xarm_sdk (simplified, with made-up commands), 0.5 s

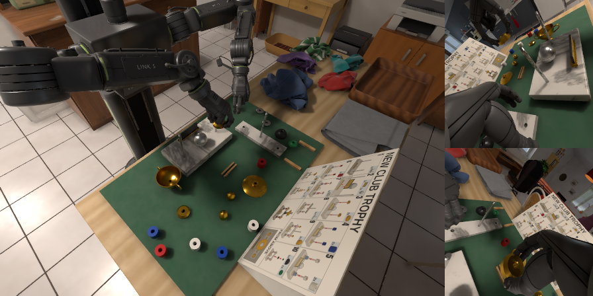R 473 25 192, 1 0 -100, 91 42 1, 33, tips 13 16 104, 20 62 106, 5 61 105, -8 36 47, -18 35 42. L 405 199 113, 0 0 -100, -70 71 0, 64, tips 13 -1 104, 20 -78 105, 5 -78 106, -8 -34 55, -18 -33 50. Base. Camera 777 -321 657, -39 47 -79, 74 67 3
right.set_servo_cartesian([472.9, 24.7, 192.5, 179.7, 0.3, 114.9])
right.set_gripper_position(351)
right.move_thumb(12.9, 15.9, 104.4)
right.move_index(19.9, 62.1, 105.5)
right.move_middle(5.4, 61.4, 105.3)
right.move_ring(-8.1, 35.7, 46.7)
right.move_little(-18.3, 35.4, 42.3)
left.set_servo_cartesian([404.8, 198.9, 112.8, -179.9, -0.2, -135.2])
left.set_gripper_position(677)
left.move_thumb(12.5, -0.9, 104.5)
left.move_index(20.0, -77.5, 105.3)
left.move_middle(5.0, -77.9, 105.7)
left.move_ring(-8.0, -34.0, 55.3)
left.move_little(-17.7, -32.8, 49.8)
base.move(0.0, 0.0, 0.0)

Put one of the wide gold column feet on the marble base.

right.set_servo_cartesian([403.8, 86.5, 188.6, 179.8, -0.2, 119.9])
right.set_gripper_position(192)
right.move_thumb(14.3, 30.5, 101.3)
right.move_index(18.9, 54.0, 104.2)
right.move_middle(5.4, 54.5, 103.3)
right.move_ring(-8.4, 35.4, 47.0)
right.move_little(-18.1, 35.4, 42.3)
left.set_servo_cartesian([404.5, 200.4, 112.4, -180.1, 0.0, -134.8])
left.set_gripper_position(680)
left.move_thumb(12.7, -0.8, 104.1)
left.move_index(20.0, -77.4, 105.4)
left.move_ring(-8.1, -33.8, 55.0)
left.move_little(-17.6, -32.9, 49.8)
base.move(-0.1, 0.1, 0.0)
